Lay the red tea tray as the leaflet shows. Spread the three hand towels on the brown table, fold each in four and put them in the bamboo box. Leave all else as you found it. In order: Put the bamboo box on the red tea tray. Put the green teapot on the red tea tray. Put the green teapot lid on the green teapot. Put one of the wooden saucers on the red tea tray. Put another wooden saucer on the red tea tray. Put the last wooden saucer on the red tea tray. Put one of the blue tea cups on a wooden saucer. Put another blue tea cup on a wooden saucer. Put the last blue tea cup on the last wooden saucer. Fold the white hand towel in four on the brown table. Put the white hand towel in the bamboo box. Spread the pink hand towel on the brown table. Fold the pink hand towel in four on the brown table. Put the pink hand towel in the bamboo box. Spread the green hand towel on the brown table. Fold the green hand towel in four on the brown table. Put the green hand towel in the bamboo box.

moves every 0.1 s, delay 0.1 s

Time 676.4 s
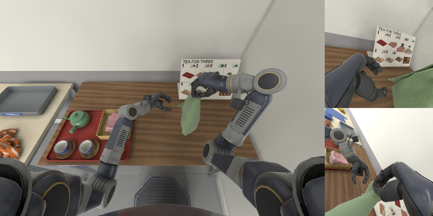C554 R536595337475595520426468559000t517545622i524552624m505556624r490543556l478542551e554622283 L510633352584554500500500400040t515481624i524425625m506425625r490460566l478461560e445631254 E500554

L514505501t500501500i500501500m500501500r500500501
L514505500t500496500i500502500m500502500r500500499
L513506500t500502501i500501500m500499501r500500501
L513506500t500497500i500503500m500502500r500500499
L513505499t500501500i500501500m500500501r500500501
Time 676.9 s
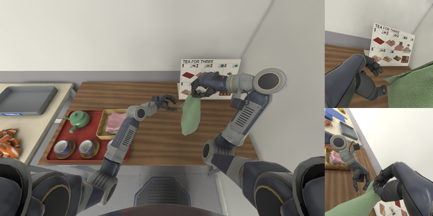C554 R536595337475595520426468559000t517545622i524552624m505556624r490543556l478542551e554622283 L518636353584554500500500400031t515475624i524429625m506429625r490460566l479461559e445631257 E500554

L512504499t500501500i500499500m500501500
L510504499i500499500
L507503499i500499500
L504501499
L502500499
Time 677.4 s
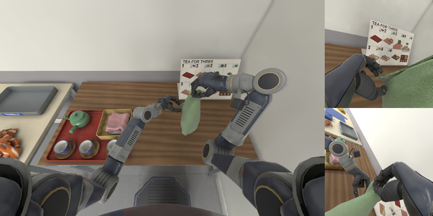C554 R536595337475595520426468559000t517545622i524552624m505556624r490543556l478542551e554622283 L524639353584554500501500400031t515476624i524430625m506430625r490460567l479461559e446631258 E500554

hold
hold
hold
hold
hold
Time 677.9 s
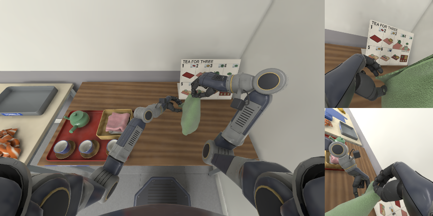C554 R536595337475595520426468559000t517545622i524552624m505556624r490543556l478542551e554622283 L525640353584554501501500400032t515477624i524429625m506430625r490460567l479461559e446631259 E500554

L499499499
hold
hold
hold
hold
